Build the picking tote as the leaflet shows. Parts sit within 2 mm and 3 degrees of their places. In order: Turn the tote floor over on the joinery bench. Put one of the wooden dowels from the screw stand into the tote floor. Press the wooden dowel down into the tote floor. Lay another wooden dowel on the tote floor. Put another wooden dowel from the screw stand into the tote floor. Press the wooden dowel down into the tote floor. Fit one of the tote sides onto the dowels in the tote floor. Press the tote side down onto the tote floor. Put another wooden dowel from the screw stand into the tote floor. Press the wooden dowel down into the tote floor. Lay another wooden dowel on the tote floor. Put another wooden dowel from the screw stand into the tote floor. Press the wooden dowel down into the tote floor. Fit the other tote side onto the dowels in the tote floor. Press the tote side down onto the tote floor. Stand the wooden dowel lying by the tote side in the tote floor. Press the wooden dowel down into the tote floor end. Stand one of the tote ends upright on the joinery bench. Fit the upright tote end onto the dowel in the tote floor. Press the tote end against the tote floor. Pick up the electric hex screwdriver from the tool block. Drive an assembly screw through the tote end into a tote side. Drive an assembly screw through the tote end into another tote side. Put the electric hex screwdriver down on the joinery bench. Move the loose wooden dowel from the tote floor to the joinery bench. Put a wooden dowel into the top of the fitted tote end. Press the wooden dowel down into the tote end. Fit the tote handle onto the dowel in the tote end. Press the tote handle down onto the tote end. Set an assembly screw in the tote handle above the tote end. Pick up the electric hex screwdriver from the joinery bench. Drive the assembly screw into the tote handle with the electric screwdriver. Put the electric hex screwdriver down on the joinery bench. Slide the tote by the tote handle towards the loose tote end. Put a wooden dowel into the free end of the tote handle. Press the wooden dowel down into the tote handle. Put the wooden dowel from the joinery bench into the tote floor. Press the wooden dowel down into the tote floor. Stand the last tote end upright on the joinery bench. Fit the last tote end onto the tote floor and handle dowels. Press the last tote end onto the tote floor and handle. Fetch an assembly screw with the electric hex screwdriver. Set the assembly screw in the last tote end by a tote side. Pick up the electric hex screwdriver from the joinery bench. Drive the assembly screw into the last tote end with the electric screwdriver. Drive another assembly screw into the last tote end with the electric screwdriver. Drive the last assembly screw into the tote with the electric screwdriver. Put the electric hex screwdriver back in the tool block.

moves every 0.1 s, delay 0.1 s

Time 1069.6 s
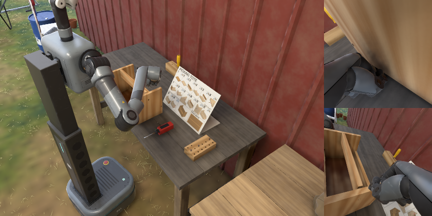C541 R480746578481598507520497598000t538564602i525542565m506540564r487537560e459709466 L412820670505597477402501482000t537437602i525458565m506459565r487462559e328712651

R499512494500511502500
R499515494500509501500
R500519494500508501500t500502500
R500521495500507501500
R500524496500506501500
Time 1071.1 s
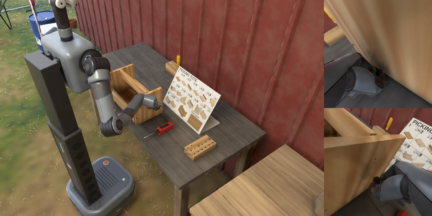C541 R480792573479597512548500588000t537563602i525543565m506540564r487537560e440723470 L412820670505597477402501482000t537437602i525458565m506459565r487462559e328712651

R500543500
R500542499
R500540499
R500524500
hold
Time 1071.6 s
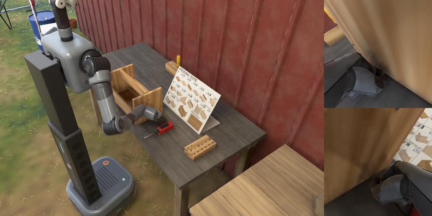C541 R480816573479597512548500588000t537563602i525543565m506540564r487537560e440729478 L412820670505597477402501482000t537437602i525458565m506459565r487462559e328712651

R500500500
hold
R500500500
R498503503 L500501500
R495506507 L500502499500499500500
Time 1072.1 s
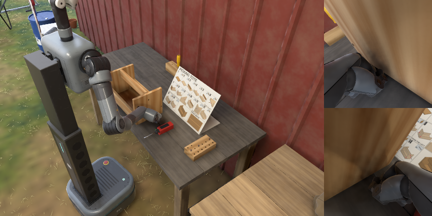C541 R480818574479597512548499588000t537563602i525543565m506540564r487537560e440729479 L412820670505597477402501482000t537437602i525458565m506459565r487462559e328712651

R494506509
R495505509
R496504508 L501500498
R497501506 L502500497
R496500506500501500500 L503499496t500498499
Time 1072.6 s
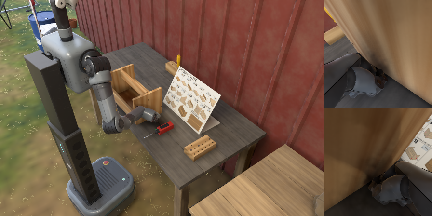C541 R478821578479597512548500588000t537563602i525543565m506540564r487537560e438732483 L412820670505597477402501481000t537437602i525458565m506459565r487462559e328712651

R495500507t500502499 L504500494
R495500507 L504500493
R494500508t501503499 L505500492t501496498
R494500509 L506501491
R493500510t502503499 L507501490t502495497
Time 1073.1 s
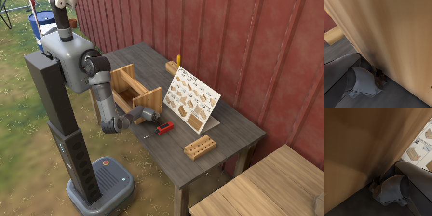C541 R477821579479597512549500587000t536563602i525543565m506540564r487537560e436733484 L412820670505597478402501480000t536438603i525458565m506459565r487462559e327712651

R492500511 L508501489
R491500512t503504498 L509501488t503494496
R491500512 L509502487
R490500513t504505498 L510502486
R490500513 Lt504493495
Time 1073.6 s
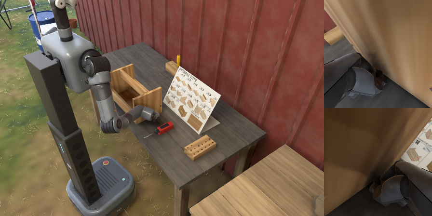C541 R476821580479597512550500587000t535562602i525543565m506540564r487537560e436734485 L412820669505597478402501480000t535438603i525458565m506459565r487462559e327712651

R489500514t504506498 L511502485t504492495
Rt505506497 Lt504492494
R501500500500500500500t505507497 L500500500500500500500t504491494i500499500
Lt505491493
Rt504507496 L502500499t505491493
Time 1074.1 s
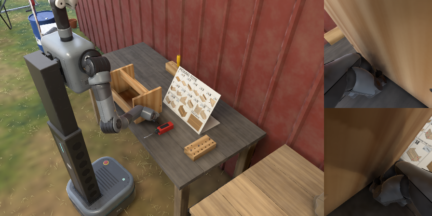C541 R477821580479597513551499586000t537563603i525543565m506540564r487537560e435734484 L412819670506597478402501479000t535438604i525457564m506459565r487462559e326712651

Lt503492493
Rt501505496
R499498501500499500500 L503498498t501493493
R502496496500498500500 L501497504499503499500
R506492490499497500500t500505496 L497494510499503499500t500494494
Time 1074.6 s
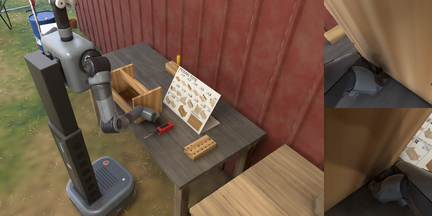C541 R477821579479597512550500586000t539565602i525543564m506540564r487537560e436733484 L411820671505597478402500479000t539434601i525456564m506459565r487462559e326712651

R510490485t499501498 L491491514499502500500t498499499
R510491486t499498500 L490491514t497503502
R505495492t499497501 L495495508t497504503
L498499502t499503502
Rt499500500 Lt499502501
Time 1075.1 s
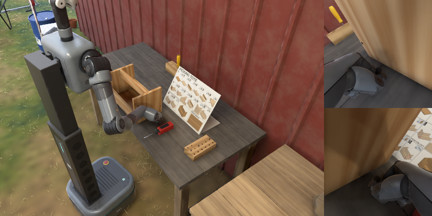C541 R481817574479597511548500588000t540564601i525543564m506540564r487537560e440729479 L408816676505597477402501482000t538435600i525456564m506459565r487462559e326710652

Rt498500500
R500492500t498501500i500499500 L500491500i500501500
R500471500 L500470499
R500452500501500500500 L500453498t499499500
R500446500 L499447496i500501500e481461513
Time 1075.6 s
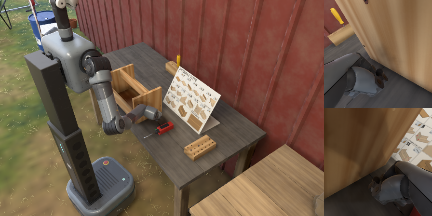C541 R481811574479597511548500588000t538563602i525542564m506540564r487537560e440728476 L408811676505597477402501482000t538437602i525457564m506459565r487462559e322706654

R500446500 L500447496
R500446501 L501447497
R500448501 L502447497499499501500
R500447501500500501500 L501446497
R499455500 L500455497
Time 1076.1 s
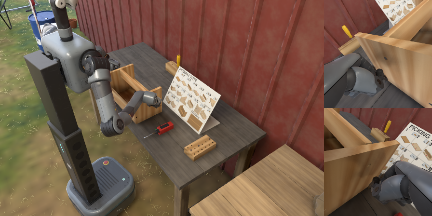C541 R481782574479597512548499588000t538563602i525542564m506540564r487537560e442720467 L408781674505597477402500481000t538437602i525458565m506459565r487462559e312686658

R499476500 L500476498
R500494500
hold
hold
hold
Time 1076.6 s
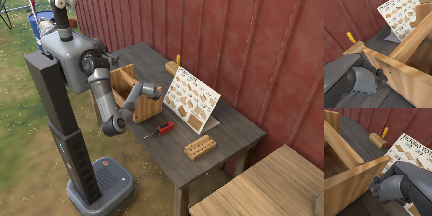C541 R481770574479597512548500588000t538563602i525542564m506540564r487537560e444716465 L409769673504597476402500481000t538437602i525458565m506459565r487462559e309678658

R497503503 L503502496
R495505507 L506504492501500499500
R494506509 L507506490
R494506509 L507506491
R495504507 L506504493
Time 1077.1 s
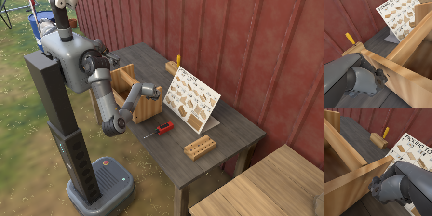C541 R479771576479597512548500588000t538563602i525542564m506540564r487537560e444719467 L411771671505597477402501481000t538437602i525458565m506459565r487462559e310680658

R496501506 L504502494
R496500505 L504500493t500498499
R497500504 L505500492
R496500505t499502499 L506500491t501497500
R495500506t499503499 L507500490t501496499
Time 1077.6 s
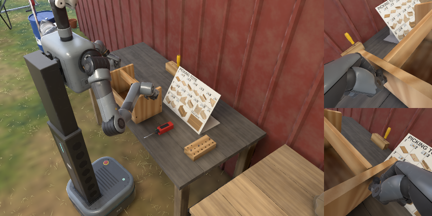C541 R477772579479597512548500588000t537563603i525542564m506540564r487537560e443721469 L412772670505597477402501480000t536438602i525458565m506459565r487462559e310682658

R495501507t500504498 L507501489
R494501508 L508501488t502495498
R494501509 L509502487
R493502509t502505497 L510502486t503494498
R492502510 L510502485t503494497
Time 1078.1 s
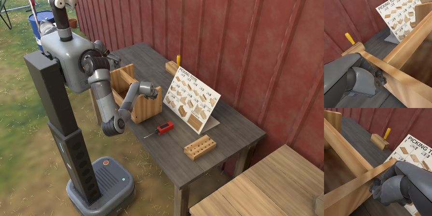C541 R476772581479597512549499587000t534561603i525542564m506540564r487537560e443722470 L412771669506597478402501479000t534438603i525458564m506459565r487462559e310682658

R492502510t503506497 L511502485t504493497
R492502511500499501500 L511503485
R502501500500500500500t505509496 L501501501500500500500t505492496i500499500
Lt506492495
Rt505509495 Lt505491494
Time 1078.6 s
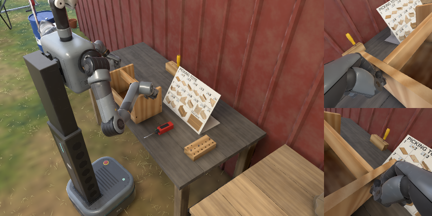C541 R476772581479597514550499587000t534561604i525542564m506540564r487537560e442722470 L412771669507597477402502478000t535438604i525457564m506459565r487462559e310682658

Rt504510494 Lt504492494
Rt504510493 Lt503492494
R499499501 L503498498500502500500t502492494
R501497496499498501500t502509493 L499496502500503500500
R505493491 L495493508500504500500i500501500
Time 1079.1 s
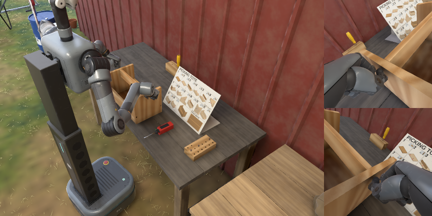C541 R477772580479597513550499587000t539564604i525543564m506540564r487537560e442722469 L412772670506597477402501479000t539436603i525456564m506459565r487462559e310682658

R509490485t500507494 L490490513t500494494
R509492485t497501499 L490491513t499499498i500502500
R504496492t496499500i500499500 L495495507t498502500i500501500
Rt497498501 Lt498503501
Rt498498501 L500500501t499503502i500501500
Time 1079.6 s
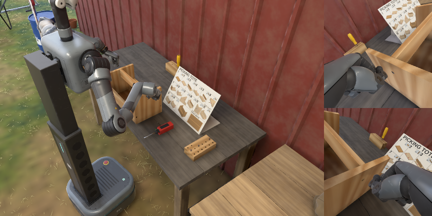C541 R481769574478597512548500588000t539567601i525543564m506540564r487537560e444716465 L408768675505597477402501482000t540433600i525457564m506459565r487462559e309677658

Lt499502501
Lt499500501i500501500
R502501498499496500500i500501500 L496508496t498500500
R508504494499489502500 L488526489499500501500
R513505491499484504500t499500499 L482539483499499501500
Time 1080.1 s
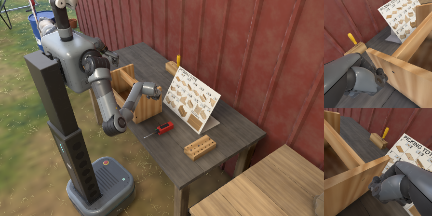C541 R481769574478597510546501589000t538564602i525542564m506540564r487537560e446716465 L407769675505597477402501482000t539436602i525458564m506459565r487462559e309677658

R514506490500483505500 L480543482
R514505491500482505500 L480543481
R513505491499482504500 L479542481500499500500
R512505491499483504500t499501500i500499500 L479542482
R512506491499483505500 L479543482
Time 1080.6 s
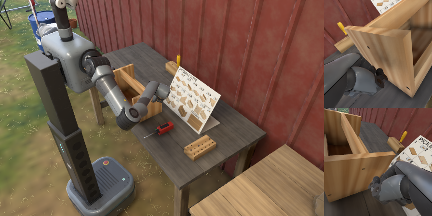C541 R488772569469595500515504599000t538564601i525543564m506540564r487537560e463705466 L397791665504597477402500481000t538436602i525458564m506459565r487462559e306687654

R512506491499482505500 L483534485
R513505491500482504500 L491517492
R513505491500482504500 L498504499
R512506491499482505500
R512506491499482504500 L500500500499500500500
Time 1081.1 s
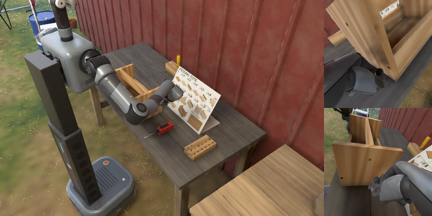C541 R494775563463592489481505598000t538563602i525542564m506540564r487537560e472706475 L390805659505597477402500481000t538436602i525458564m506459565r487462559e305695651

R511506491499482504500
R512506491499482504500
R512506491499482504500 L500500500
R509504493499486503500
R505502497499493502500
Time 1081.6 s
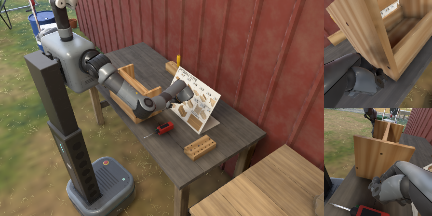C541 R501779558462589475449503586000t538563602i525542564m506540564r487537560e479708488 L390805659505597476402500481000t538436602i525458564m506459565r487462559e306694651

hold
hold
L500499500
Rt499496504i499495510m500499503
Rt496479516i499499537m500500520r501497511
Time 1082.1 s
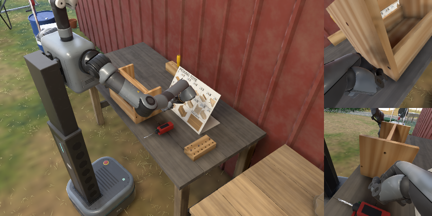C541 R502779557462588472444503583000t538563602i525542564m506540564r487537560e480709491 L390805659505597476402500481000t538436602i525458564m506459565r487462559e306694651

Rt488451523i501527558m500523550r500507542
Rt487440515i505564550m500555555r497542559
Rt483449503i505564525m500564536r495568546
Rt488469496i504539500m500546510r495555520
Rm500521499r497529501
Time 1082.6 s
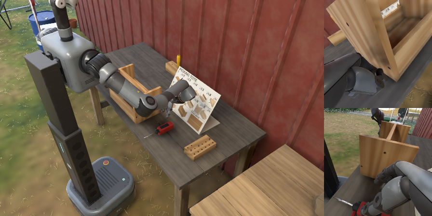C541 R502779557462588472444503583072t525501626i528593627m506586625r485573621e480709491 L390805659505597476402500481000t538436602i525458564m506459565r487462559e306694651

Rr499514498
Ri500502499
hold
Rt500507501i500498500m500498500r500499500
R500505499t500513501i499494500m500492500r501492500
